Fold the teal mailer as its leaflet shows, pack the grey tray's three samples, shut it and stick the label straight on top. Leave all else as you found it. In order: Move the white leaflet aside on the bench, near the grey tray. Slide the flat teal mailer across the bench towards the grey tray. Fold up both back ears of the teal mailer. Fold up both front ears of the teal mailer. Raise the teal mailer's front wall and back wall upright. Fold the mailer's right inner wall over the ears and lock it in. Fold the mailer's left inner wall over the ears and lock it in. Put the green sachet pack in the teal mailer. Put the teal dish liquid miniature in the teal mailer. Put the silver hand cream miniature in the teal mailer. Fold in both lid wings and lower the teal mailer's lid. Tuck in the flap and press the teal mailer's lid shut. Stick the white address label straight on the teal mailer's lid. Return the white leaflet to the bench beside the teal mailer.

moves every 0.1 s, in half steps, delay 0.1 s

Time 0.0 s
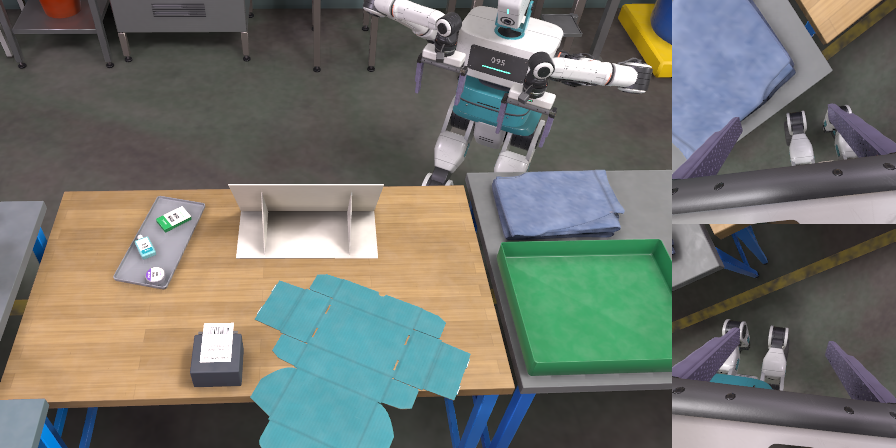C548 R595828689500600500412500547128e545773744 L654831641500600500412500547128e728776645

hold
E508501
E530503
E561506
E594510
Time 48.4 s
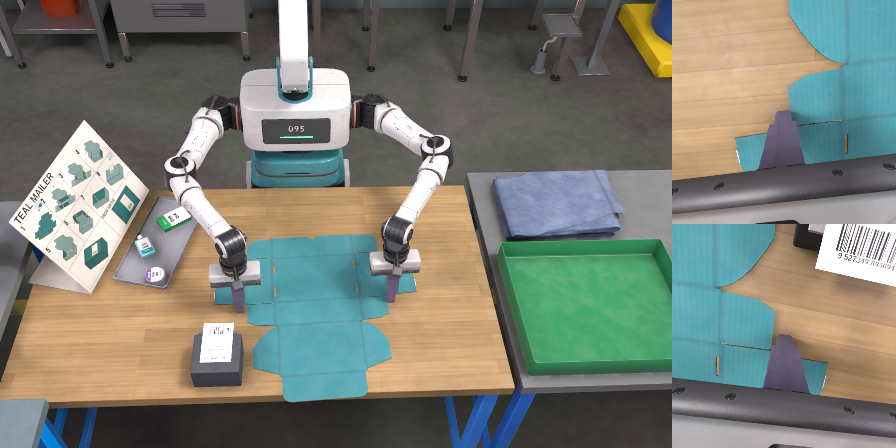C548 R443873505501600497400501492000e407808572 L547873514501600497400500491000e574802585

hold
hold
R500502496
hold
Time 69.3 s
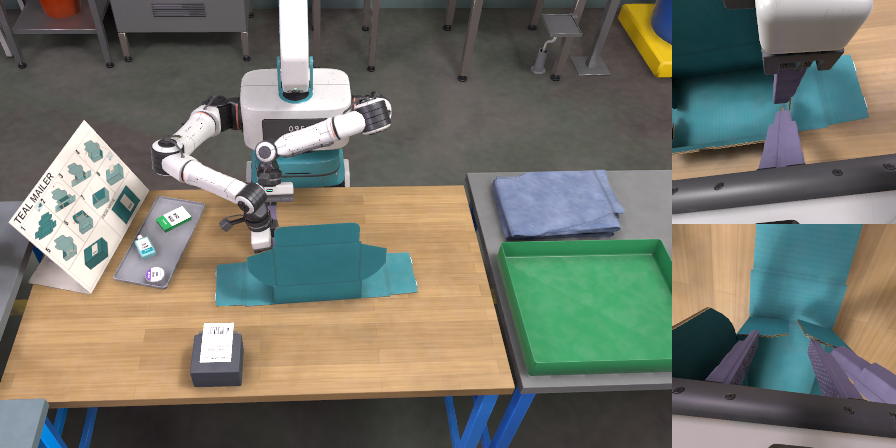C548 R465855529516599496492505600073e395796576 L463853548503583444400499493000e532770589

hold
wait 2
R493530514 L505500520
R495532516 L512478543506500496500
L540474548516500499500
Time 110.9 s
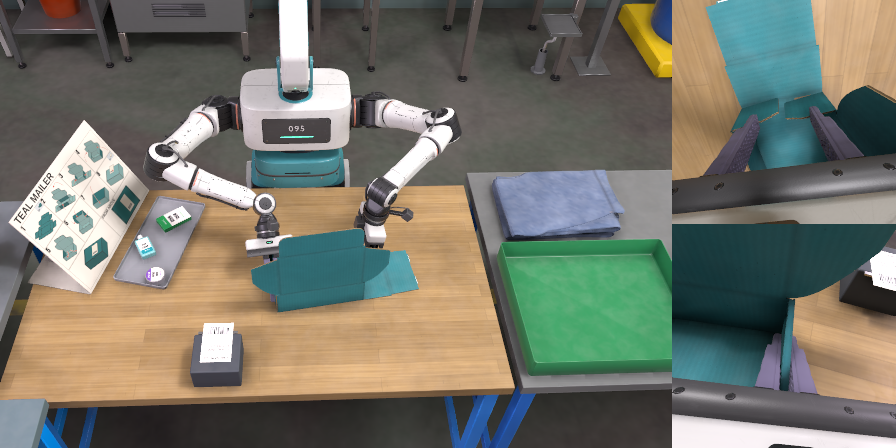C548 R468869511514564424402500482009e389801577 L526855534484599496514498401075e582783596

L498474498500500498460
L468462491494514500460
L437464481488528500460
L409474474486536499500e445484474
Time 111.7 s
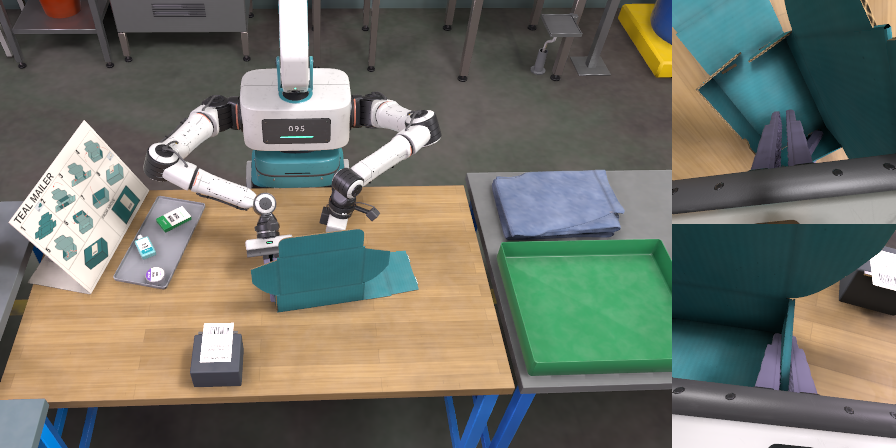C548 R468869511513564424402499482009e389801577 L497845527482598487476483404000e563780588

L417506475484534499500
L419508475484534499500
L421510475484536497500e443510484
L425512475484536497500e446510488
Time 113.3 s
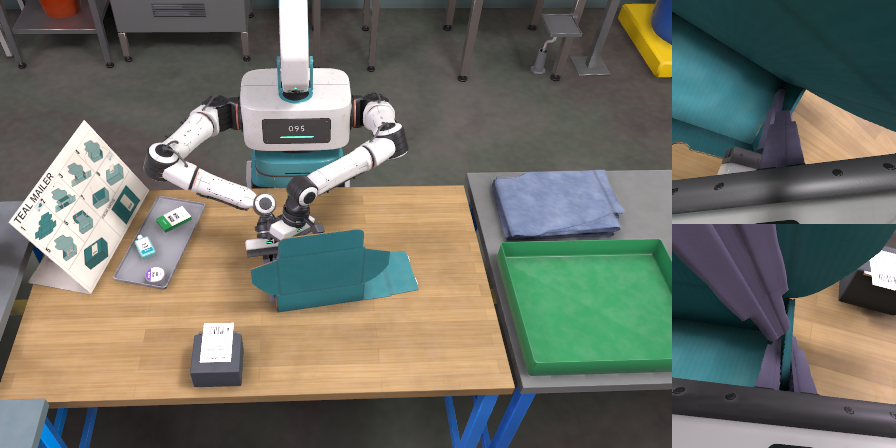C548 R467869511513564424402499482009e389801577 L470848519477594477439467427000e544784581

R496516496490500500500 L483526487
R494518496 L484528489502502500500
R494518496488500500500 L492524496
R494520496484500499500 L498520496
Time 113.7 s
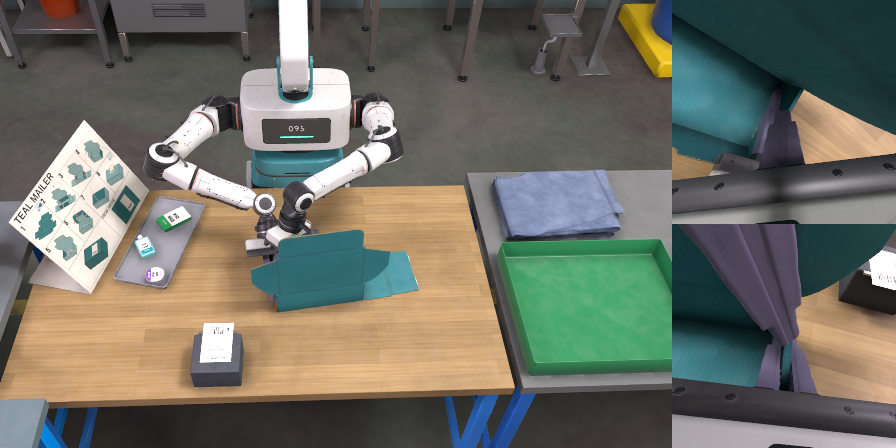C548 R467869511513564424402500483009e389801577 L467852518476595479439468428000e541788580

R494522494 L498526496
R494524494482498499500 L498530496
R494526494480498499500 L498534496
hold
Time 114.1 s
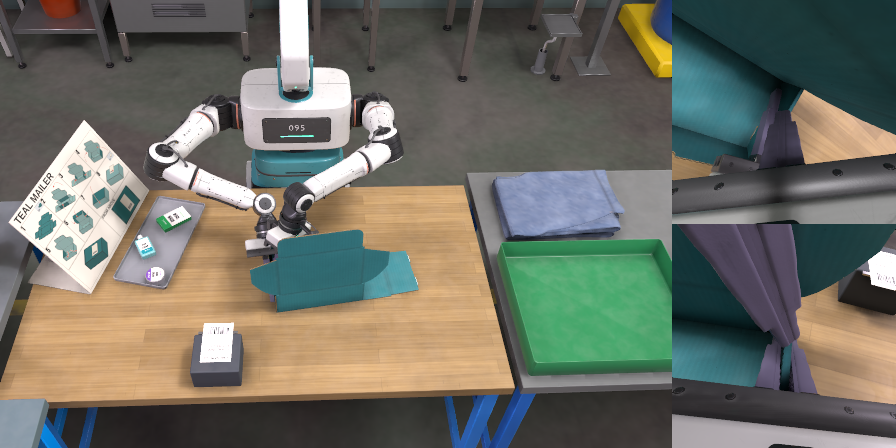C548 R467868510514562423402500482009e389802577 L467852518475594478439467428000e541788580

R494528496 L498534496502500498500
hold
hold
R494532496 L496538496
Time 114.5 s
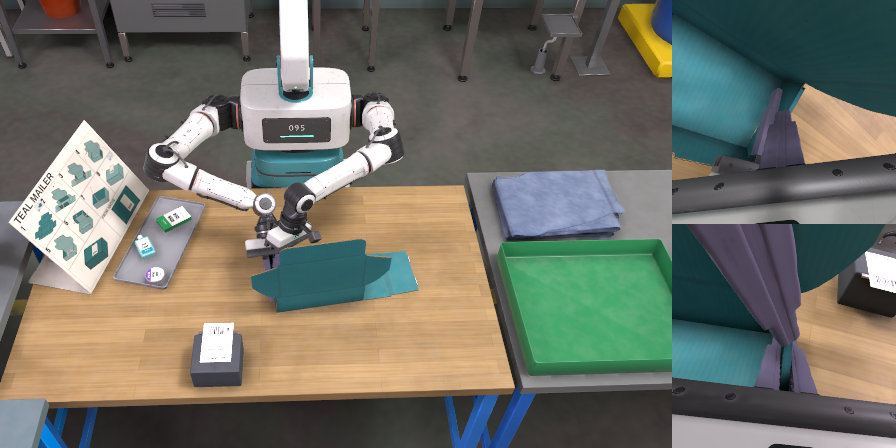C548 R467868510514561422402499482009e389802577 L467852518475594478439467428000e542788580

R494534496 L496542494
R494536496 L496548494
R494538496 L496552494
hold
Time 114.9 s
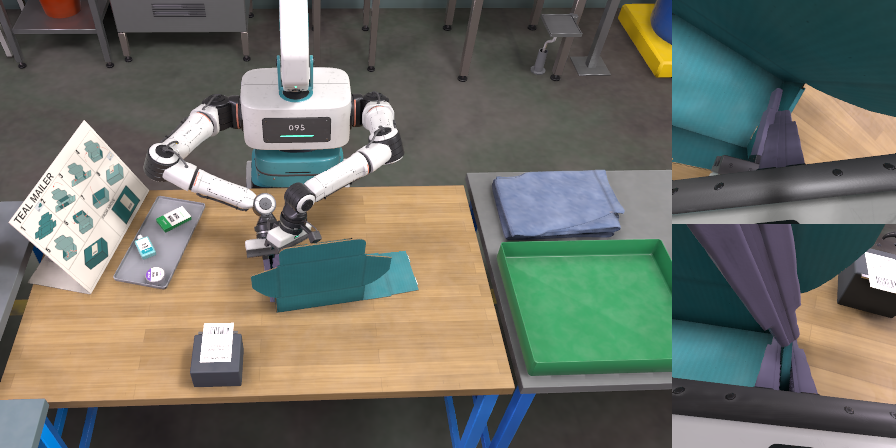C548 R467868510514561422402499482009e389802577 L467853518474594478440466428000e542788580

R494540498 L496552494
hold
hold
hold
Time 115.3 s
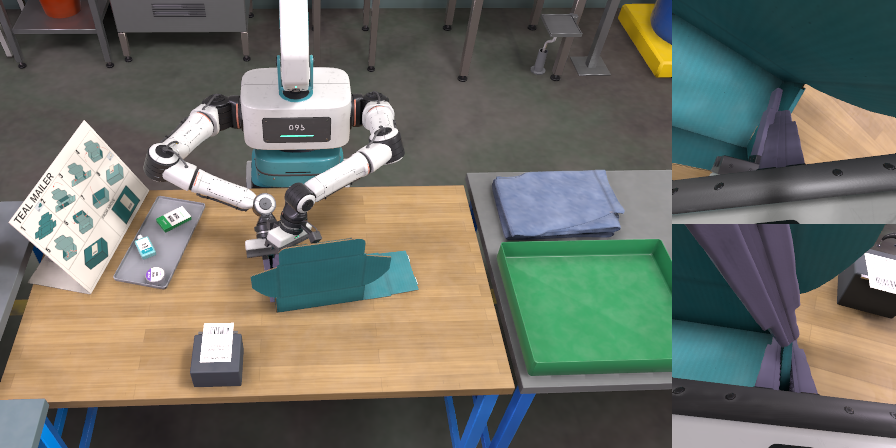C548 R467868510514560421402499482009e389803577 L467853517474594478440466428000e542789580

R494540498
hold
hold
hold
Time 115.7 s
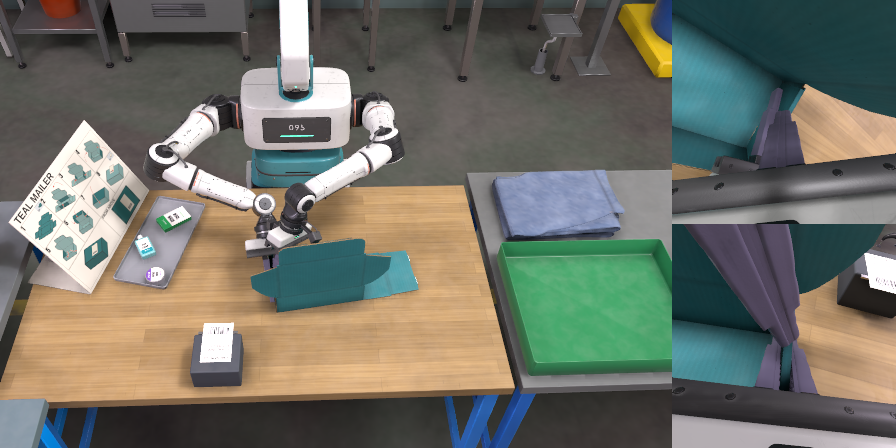C548 R467868510514560421402500482009e389803577 L467853517474594478440466428000e542789580

hold
hold
hold
hold
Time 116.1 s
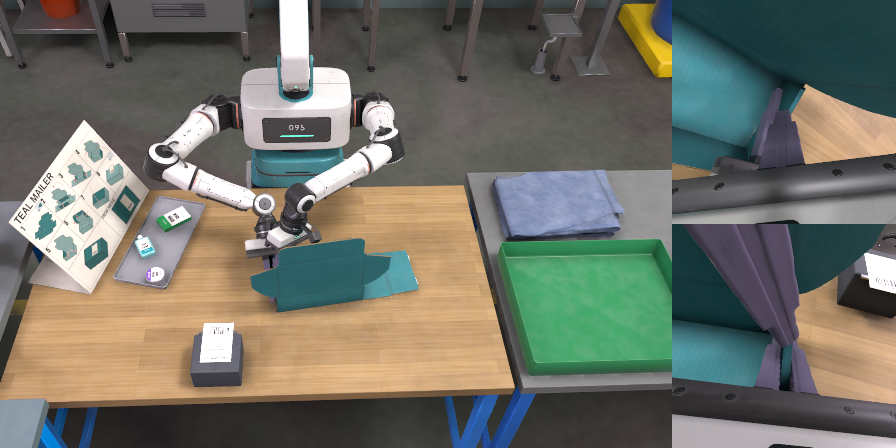C548 R467868510514560421402500482009e389803577 L467853517474594478440466428000e542789580

hold
hold
hold
R494540498488500500503 L496554494
L496556494
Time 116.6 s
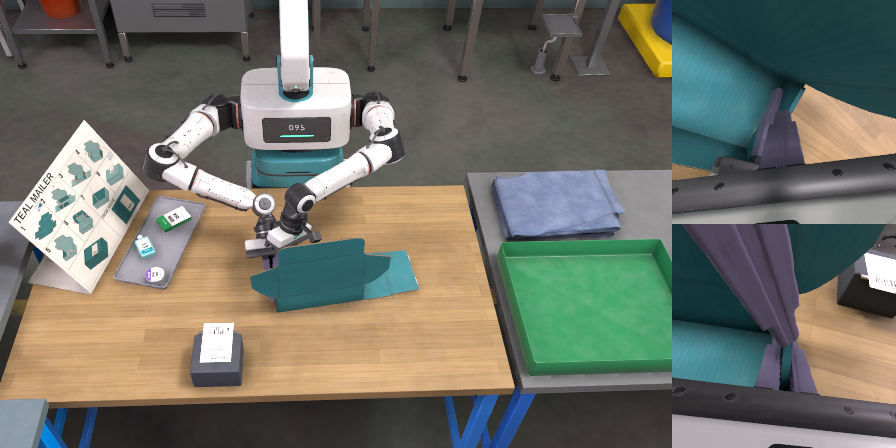C548 R467868510514560421402500482009e388803577 L467853517474594478440466428000e542789580

L496560494
L496562494
hold
hold
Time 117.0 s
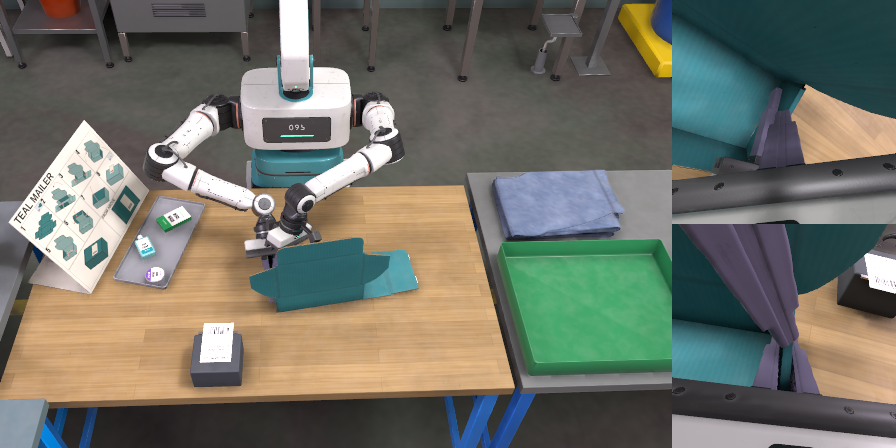C548 R467868510515560421402500482012e388803577 L467853517474594477440465428000e542789579

hold
hold
hold
hold
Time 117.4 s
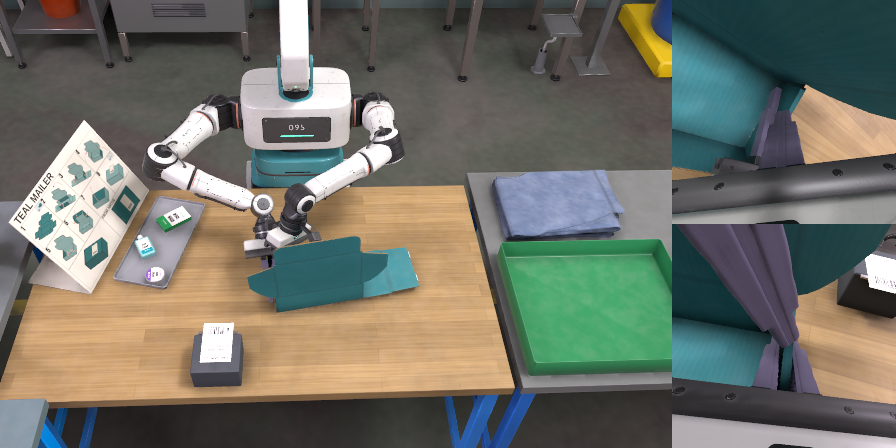C548 R467868510515560421402500481012e388803578 L466853517473594477440465428000e542789579

hold
hold
hold
hold
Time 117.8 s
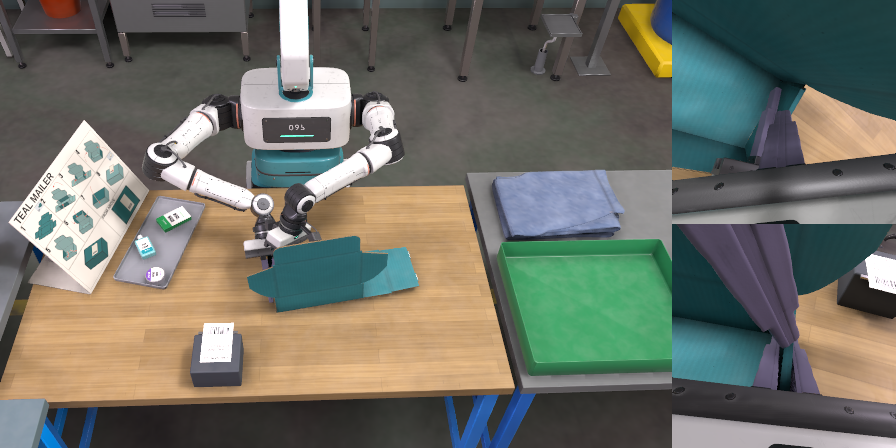C548 R467868510515560421402500481012e388803578 L466853517473594477440465428000e542789579

hold
hold
hold
hold
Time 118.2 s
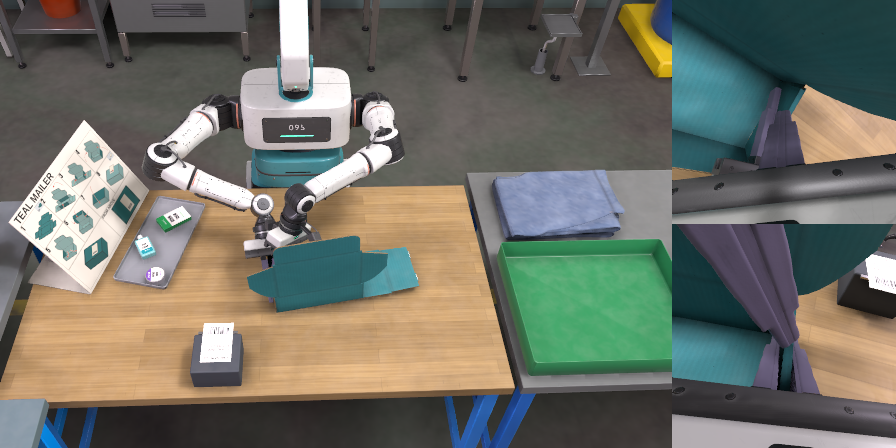C548 R467868510515560421402500481012e388803578 L466853517473594477440465428000e542789579

hold
hold
hold
hold
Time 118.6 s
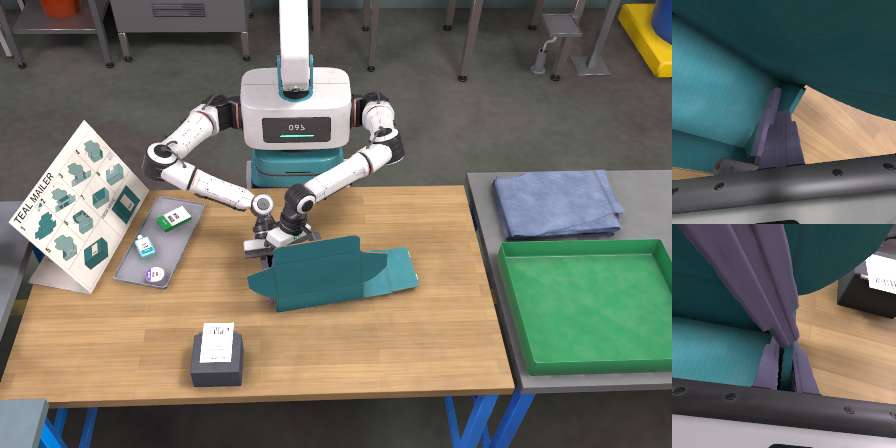C548 R467868510515560421402500481012e388803578 L466853517473594477440465428000e542789579

hold
hold
R500540500 L508560496
R502538500490502502500 L514556497
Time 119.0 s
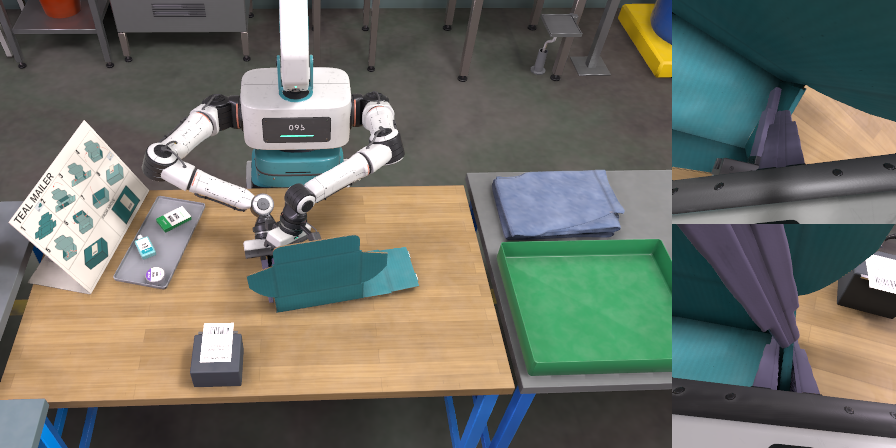C548 R467868510515560421402500481012e388803578 L466853517473594477440465428000e542789579

R496532498492504502500 L510540496
R490524498494504502500 L502522498
R492514498496502502500 L502506500
R496506498498502502500 L504492504
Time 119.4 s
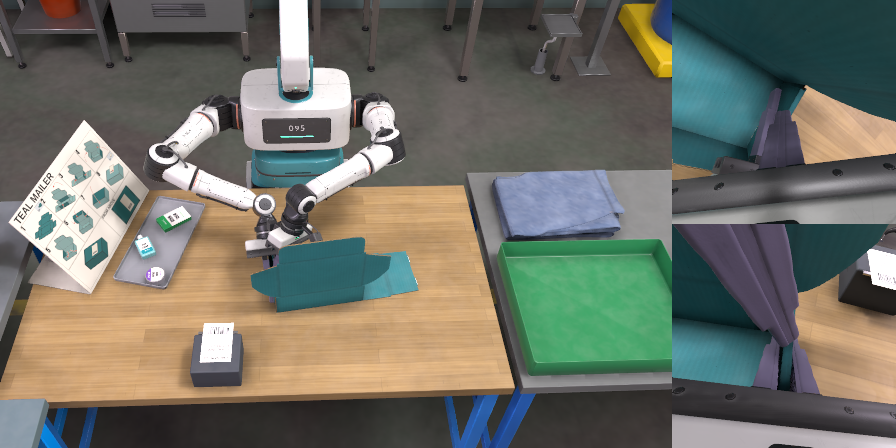C548 R467869511513563424401499483012e389802577 L467853517474594478439467428000e542788580

R498502496498500500500 L513480515498500500500
R498498496 L521470521496502506500
R500498496496500500500 L539472526496502508500
R502498498498500500500 L547478530496502508500e573476523
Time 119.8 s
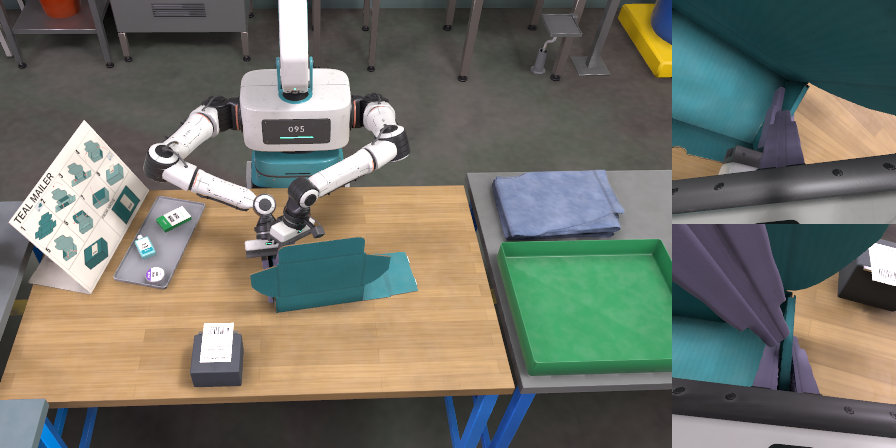C548 R466870511512565425401499483012e389801577 L471848521472593477439465429000e552784582

L531488521
L510498506
R500502500500500500500 L500504500
R500502500
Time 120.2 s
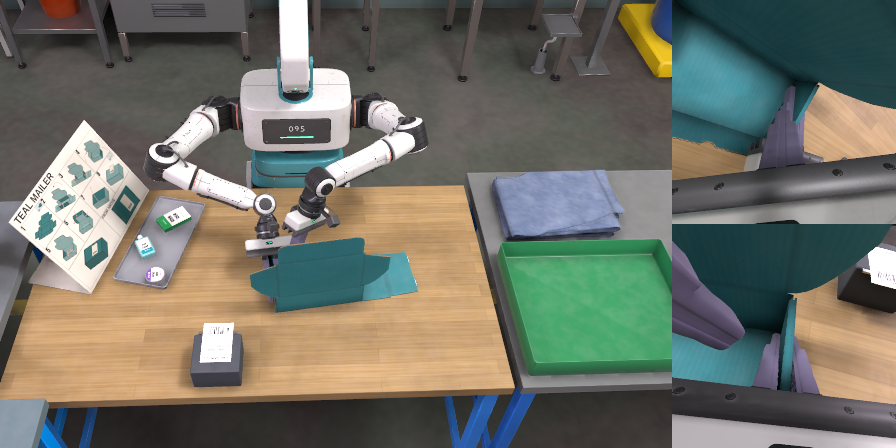C548 R467869510512565425401499483012e389801577 L476846524470592476440462430000e558782585

hold
hold
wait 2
R498504502
hold
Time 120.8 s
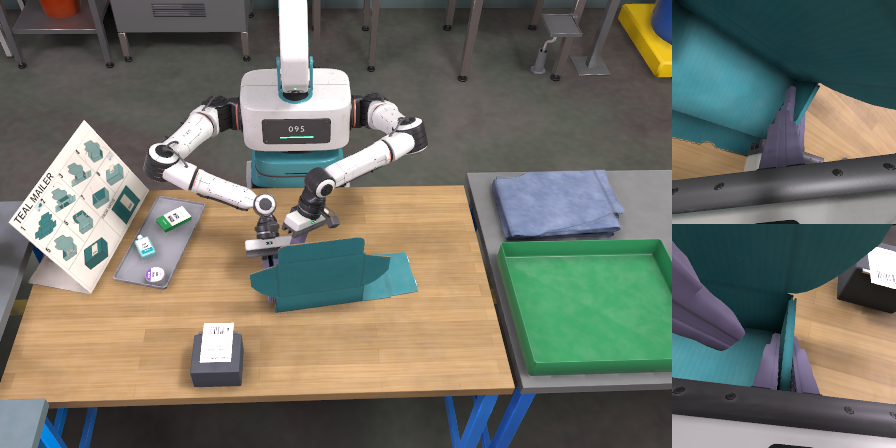C548 R467869511512565425401499483012e389801577 L476846524470592476440462430000e558782585

hold
hold
R500502500500500500496 L553496522500514490500
L606494542501526480500
L626492543503530478500
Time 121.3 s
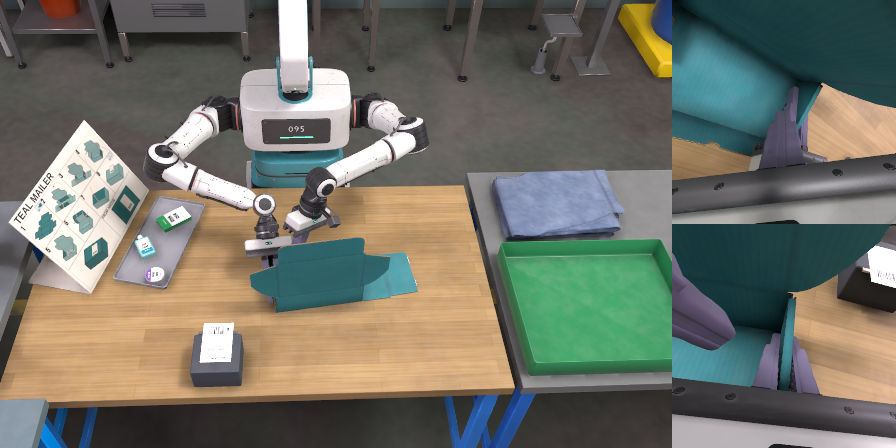C548 R466869511512565425401499483012e389801577 L484845528473594478433465434000e566781588

L623498537505530478500
L621502531505528480500e565502537
R498502500500500500497 L621506525507526484500e561506537
R498502500502500500500 L619510521509526486500e557514534
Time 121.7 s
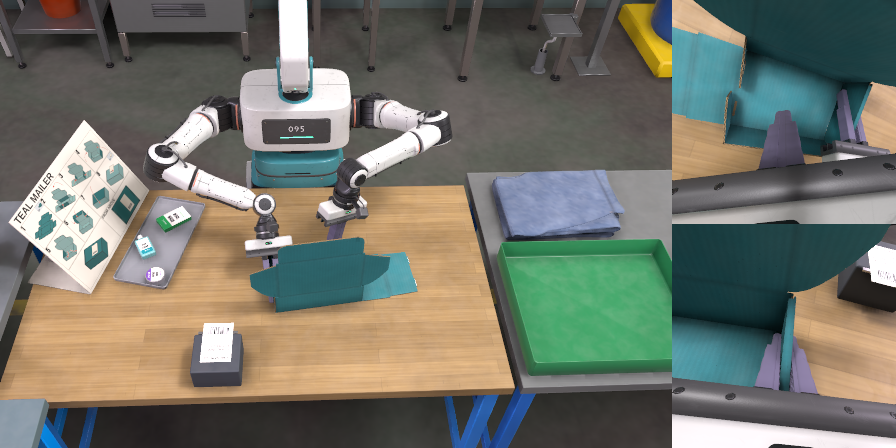C548 R467869511512565425401499483009e389801577 L511845535483597485417478450000e581782596

R498504498502500498500 L615514519509526486500e551518532
R498506496498500498500 L609516517508526488500e545518530
R498510496494500500500 L603520516508524488500
R498514496492500500500 L601530516506518488500
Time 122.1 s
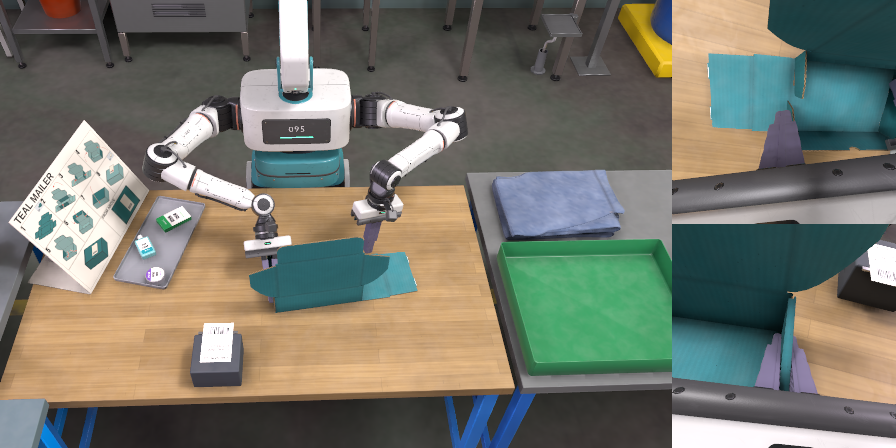C548 R466869511513564425401500483009e388802578 L536848539489599493407488466000e591787603

R498516494490500498500 L602538514504514490500
R496518494490500500500 L598546512504514490500
R496518494490500500500 L592554510504512490500e529522527
L574558505504512492500
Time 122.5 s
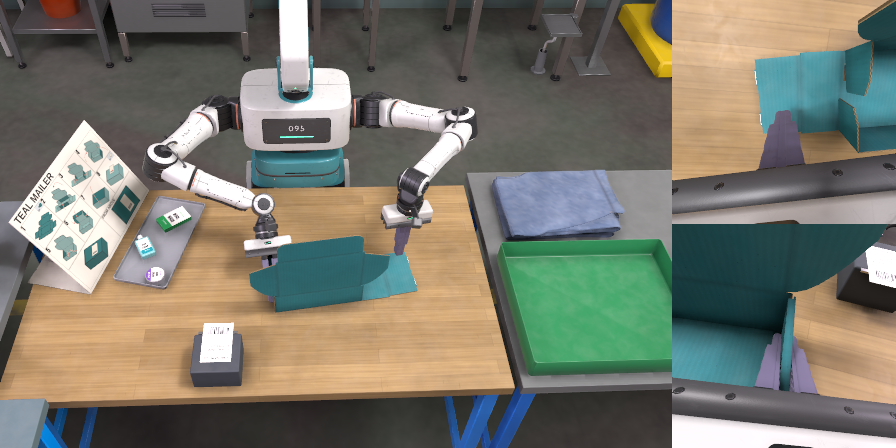C548 R466869511513564424401500483009e388802578 L558856543496600498403495477000e599793609

L552556498502512492500
L530558489502508494500
L515554483
L505540486
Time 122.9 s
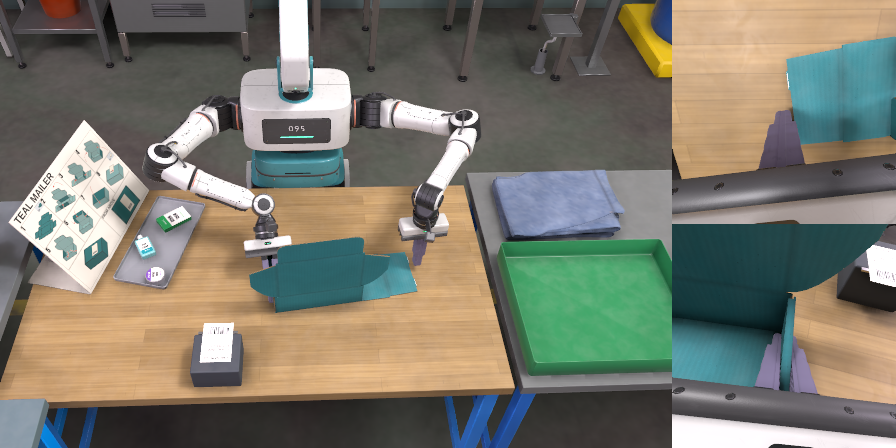C548 R466869510513564424401500484009e388802578 L568869542500600500401500484000e601797609

L500522494
L498508498
L498502498
hold
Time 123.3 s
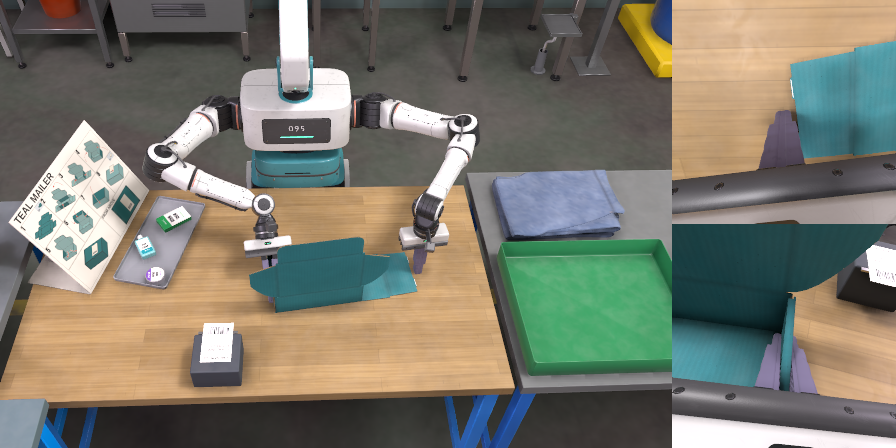C548 R466869510513564424401500484009e388802578 L568873541500600500401500484000e600798608

hold
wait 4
L486500497500498500500
L476500495
L478496495
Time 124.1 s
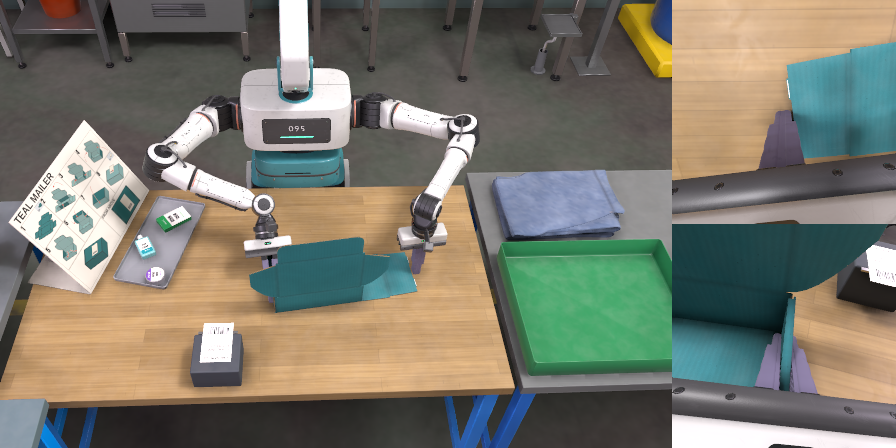C548 R466869510513564424401500484009e388802578 L566873541500600500401500483000e600798607

L482492495
L480480495
L476470495
L472464497
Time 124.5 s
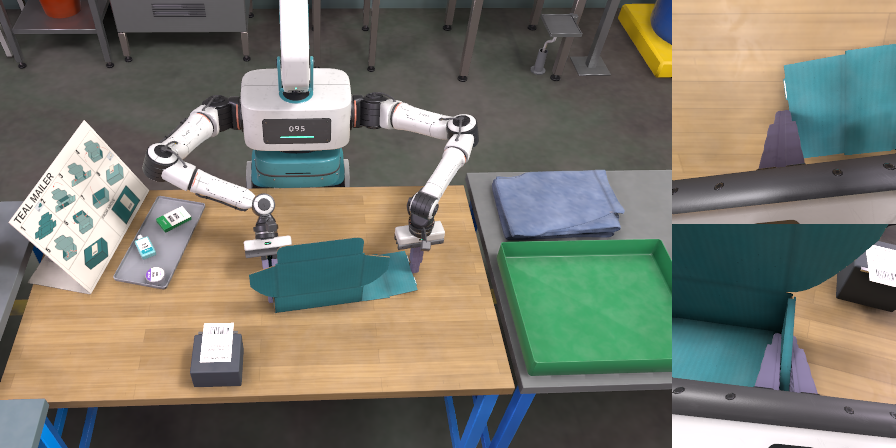C548 R466869510512564424401500484009e388802578 L565869540502600500402502483000e598797606

L468464497
L462466494e486480491
L458470494
L458480494
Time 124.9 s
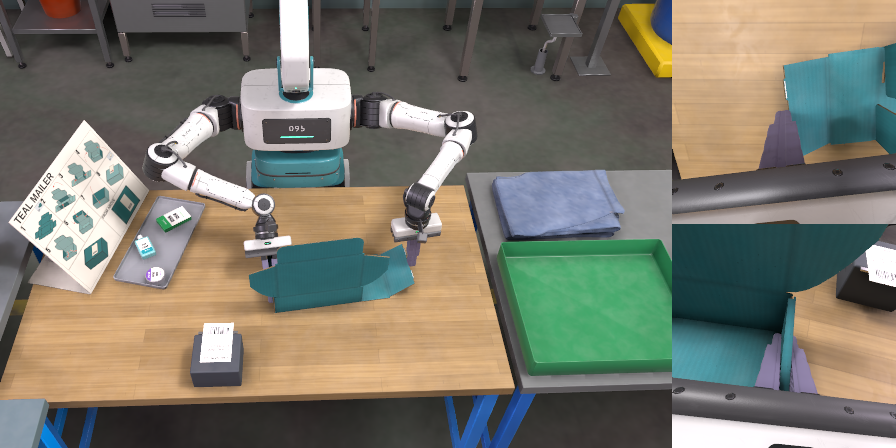C548 R466869510513564424401500484009e388802578 L561860539502600500402502483000e596792605

L464492495502502506540
L476504497502502504540
L488512500500500504540
L494518500500500504540
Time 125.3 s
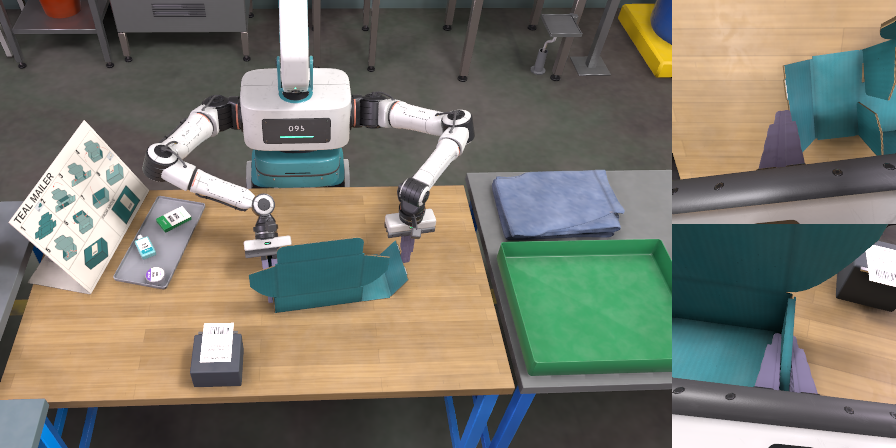C548 R466869510513564424401500484009e388802577 L558857539501600499402501483000e595791604

L492520500502502504540
L490526498502502508540
L484514495497500516534
L468494495497498520500
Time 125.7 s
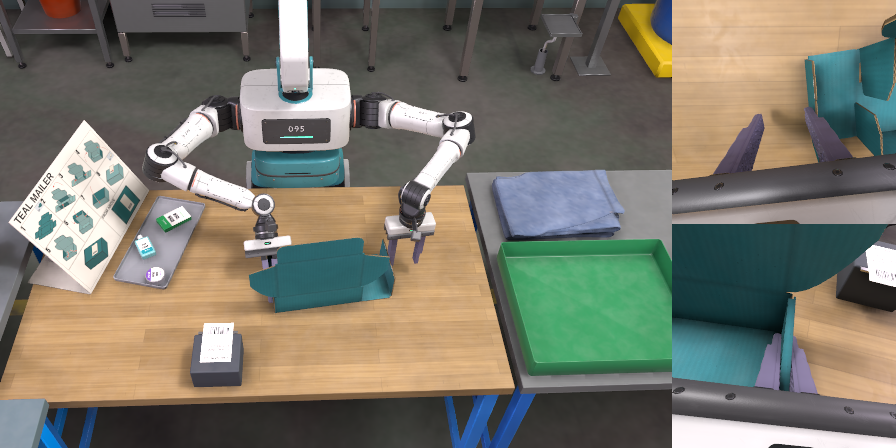C548 R466869510513564424401500484009e388802578 L556861539494600499402494483074e596794605

R498516496 L450472490497500524500
L438464487497500526500
L434468487495500526500
L427478485495500526500e496504494
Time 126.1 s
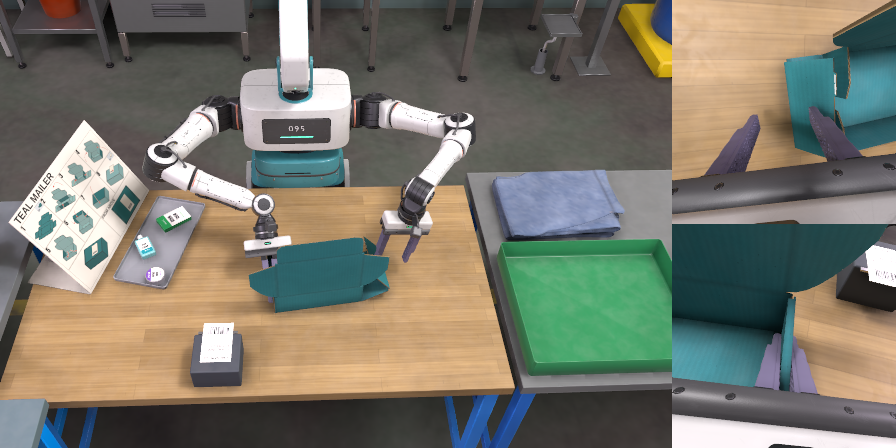C548 R466869510513564424401500484009e388802578 L543854537476597496404476484074e596794605

L421490485495500528500e494506490
L419506485497500528500e494514488
L423516485497500526476
L438514487497500520500
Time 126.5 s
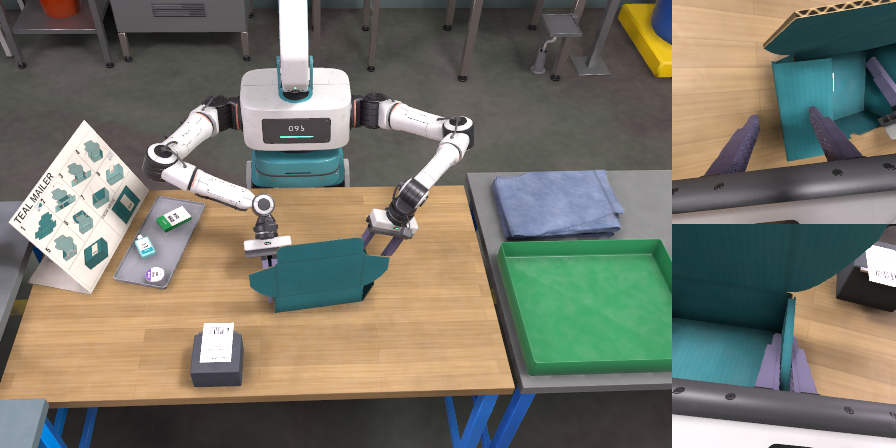C548 R466869510513564424401500484009e388802577 L526854534457590493411457485074e595797602

L456506492498500512500
L476502495
hold
hold
